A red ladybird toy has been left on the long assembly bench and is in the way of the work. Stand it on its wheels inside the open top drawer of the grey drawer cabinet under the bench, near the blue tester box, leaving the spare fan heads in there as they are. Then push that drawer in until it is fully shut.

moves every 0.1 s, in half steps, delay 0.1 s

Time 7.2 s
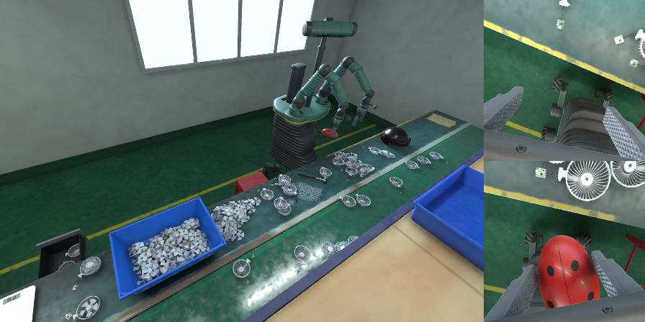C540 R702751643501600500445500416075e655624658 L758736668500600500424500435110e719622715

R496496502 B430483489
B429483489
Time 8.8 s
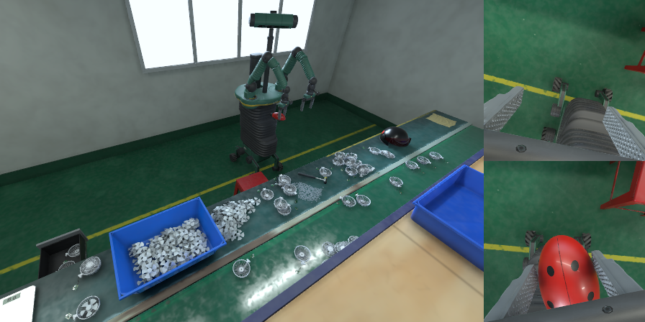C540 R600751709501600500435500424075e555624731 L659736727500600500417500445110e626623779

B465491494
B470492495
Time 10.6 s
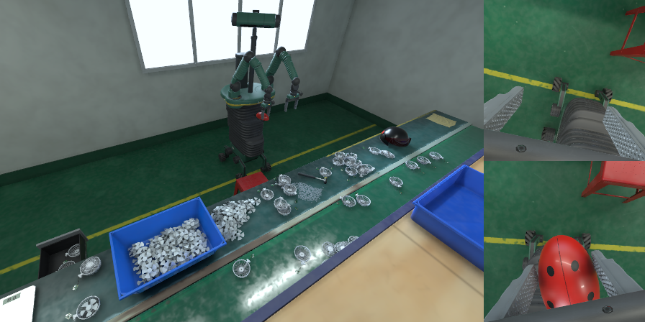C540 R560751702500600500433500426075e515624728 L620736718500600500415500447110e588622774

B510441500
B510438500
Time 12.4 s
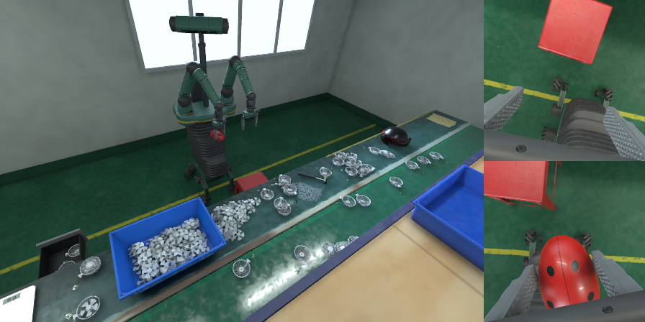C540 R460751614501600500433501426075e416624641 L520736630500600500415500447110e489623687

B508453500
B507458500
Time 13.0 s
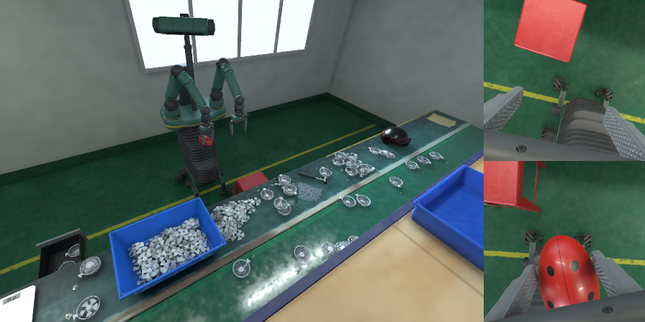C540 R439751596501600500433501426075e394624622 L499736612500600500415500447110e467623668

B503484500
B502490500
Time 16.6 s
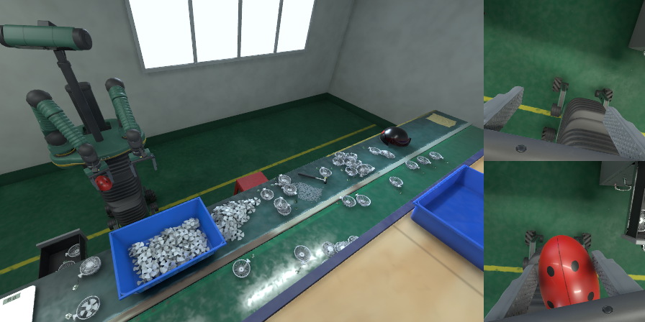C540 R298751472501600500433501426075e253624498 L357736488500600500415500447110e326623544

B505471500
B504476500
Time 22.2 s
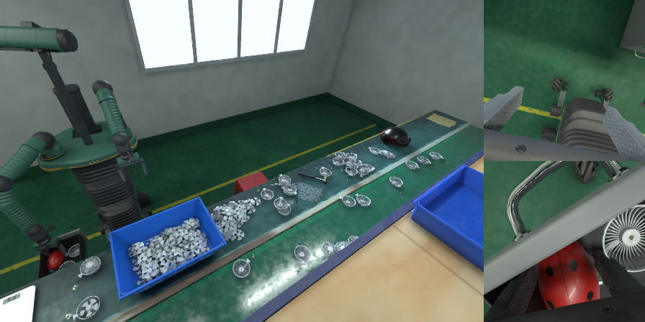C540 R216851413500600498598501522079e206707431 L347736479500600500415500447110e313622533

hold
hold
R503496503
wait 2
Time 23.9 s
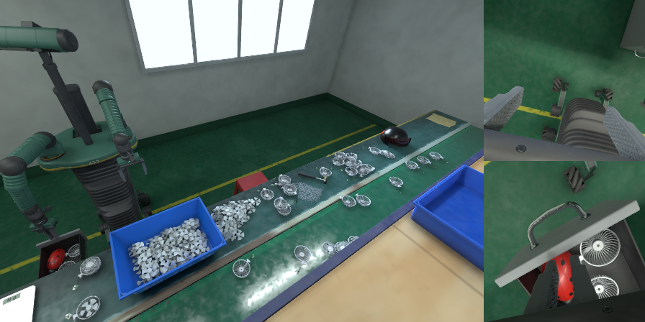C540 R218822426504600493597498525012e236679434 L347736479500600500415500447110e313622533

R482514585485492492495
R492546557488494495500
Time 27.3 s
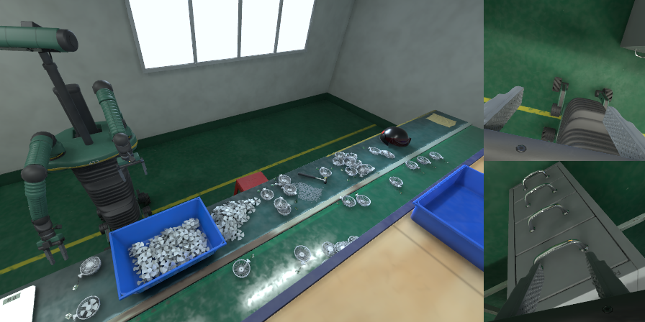C540 R248823390530582452593486534065e250694438 L347736479500600500415500447110e313622533

R489486519503500503538
R496494507
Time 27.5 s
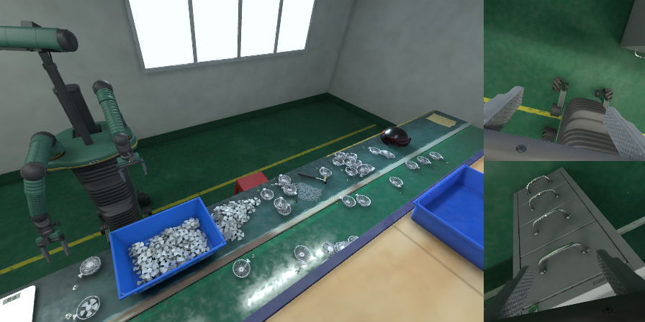C540 R246821393529583453593487534094e251691439 L347736479500600500415500447110e313622533

hold
hold
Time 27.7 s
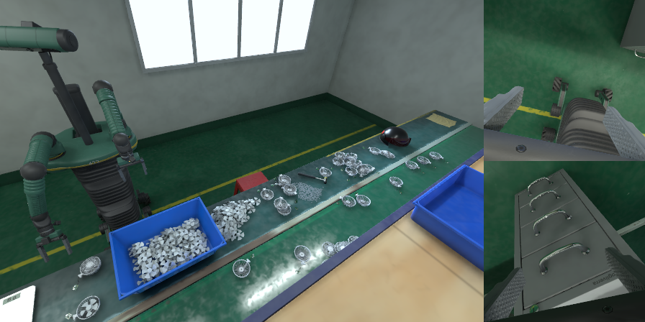C540 R246821394529584453593487533110e251690439 L347736479500600500415500447110e313622533

hold
hold
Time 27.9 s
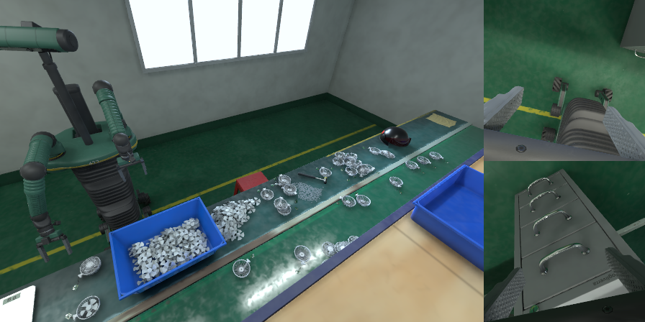C540 R246821394529584453593487533110e251690439 L347736479500600500415500447110e313622533

hold
hold
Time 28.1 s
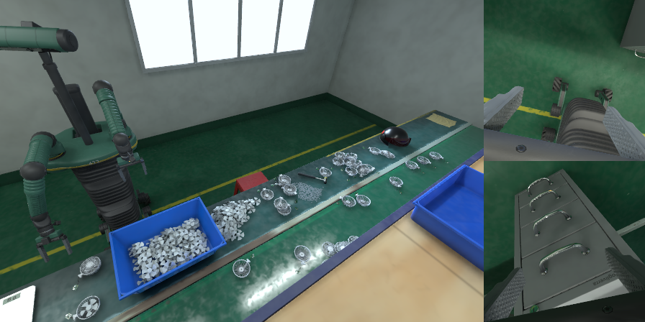C540 R246821394529584453593487533110e251690439 L347736479500600500415500447110e313622533

hold
hold
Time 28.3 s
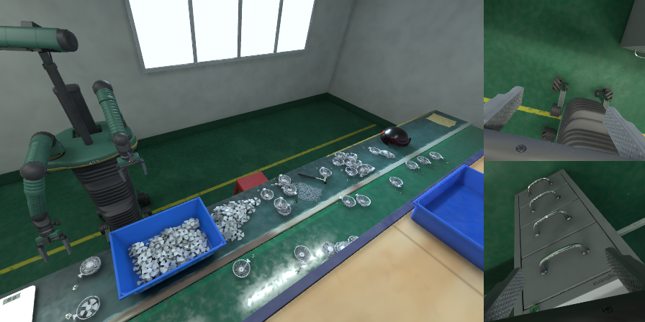C540 R246821394529584453593487533110e251690439 L347736479500600500415500447110e313622533

done
